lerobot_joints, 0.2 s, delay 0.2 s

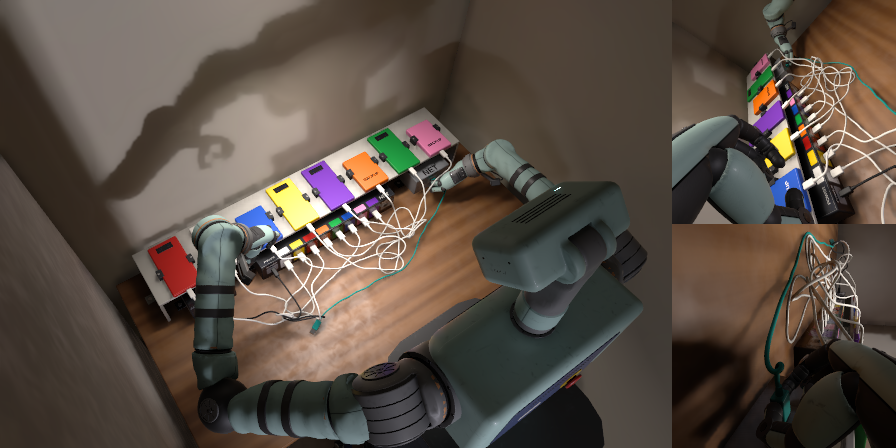R joints 21 40 -9 68 112 -71 -108, 521 -341 830, 64 7 -77, -11 99 0, 4, tips 17 27 91, 16 49 93, 6 38 52. L joints 39 50 -16 102 115 -102 -7, 474 226 1043, 9 3 -100, -26 97 1, 14, tips 14 -20 90, 14 -58 91, 6 -36 62. Torso joints 316. Base. Camera -86 446 2074, 44 -32 -84, -56 -83 2
{"right_j1.pos": 20.9, "right_j2.pos": 40.1, "right_j3.pos": -9.4, "right_j4.pos": 67.6, "right_j5.pos": 111.6, "right_j6.pos": -71.2, "right_j7.pos": -108.1, "right_grip.pos": 5, "right_thumb_x.pos": 17.5, "right_thumb_y.pos": 27.2, "right_thumb_z.pos": 91.0, "right_index_x.pos": 15.6, "right_index_y.pos": 49.0, "right_index_z.pos": 93.0, "right_middle_x.pos": 5.7, "right_middle_y.pos": 38.3, "right_middle_z.pos": 52.4, "left_j1.pos": 39.2, "left_j2.pos": 50.5, "left_j3.pos": -16.1, "left_j4.pos": 101.8, "left_j5.pos": 114.7, "left_j6.pos": -102.1, "left_j7.pos": -7.0, "left_grip.pos": 17, "left_thumb_x.pos": 14.2, "left_thumb_y.pos": -20.4, "left_thumb_z.pos": 90.1, "left_index_x.pos": 14.2, "left_index_y.pos": -57.6, "left_index_z.pos": 91.4, "left_middle_x.pos": 5.6, "left_middle_y.pos": -36.1, "left_middle_z.pos": 61.9, "t1.pos": 316.4, "forward.pos": 0.0, "left.pos": 0.0, "turn_left.pos": 0.0}

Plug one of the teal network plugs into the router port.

{"right_j1.pos": 23.2, "right_j2.pos": 39.3, "right_j3.pos": -9.7, "right_j4.pos": 64.2, "right_j5.pos": 112.0, "right_j6.pos": -72.1, "right_j7.pos": -109.4, "right_grip.pos": 0, "right_thumb_x.pos": 19.4, "right_thumb_y.pos": 53.5, "right_thumb_z.pos": 71.7, "right_index_x.pos": 21.7, "right_index_y.pos": 22.7, "right_index_z.pos": 70.3, "right_middle_x.pos": 5.7, "right_middle_y.pos": 37.9, "right_middle_z.pos": 52.8, "left_j1.pos": 39.4, "left_j2.pos": 50.3, "left_j3.pos": -16.3, "left_j4.pos": 101.3, "left_j5.pos": 114.6, "left_j6.pos": -102.2, "left_j7.pos": -7.2, "left_grip.pos": 17, "left_thumb_x.pos": 14.1, "left_thumb_y.pos": -20.3, "left_thumb_z.pos": 90.1, "left_index_x.pos": 13.9, "left_index_y.pos": -57.6, "left_index_z.pos": 91.3, "left_middle_x.pos": 5.7, "left_middle_y.pos": -36.2, "left_middle_z.pos": 62.0, "t1.pos": 316.4, "forward.pos": 0.0, "left.pos": 0.0, "turn_left.pos": 0.0}
